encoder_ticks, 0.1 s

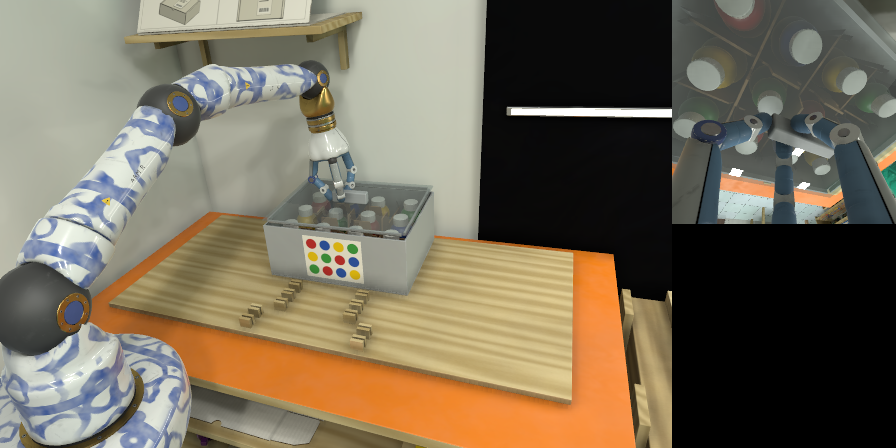R joints -5 58 -35 47 22 79 69, 675 -131 170, 1 -14 -99, 3 -99 14, 18, tips 0 -22 145, 14 8 146, -12 7 146. Torso joints 577. Base. Camera -252 -566 617, 80 39 -45, 39 -91 -9
1996,2705,1645,2580,2299,2943,2828,18,0,-22,145,14,8,146,-12,7,146,577,0,0,2048

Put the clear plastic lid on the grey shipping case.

1993,2708,1646,2592,2299,2929,2828,4,-1,-6,137,-15,-6,126,15,-4,128,577,0,0,2048
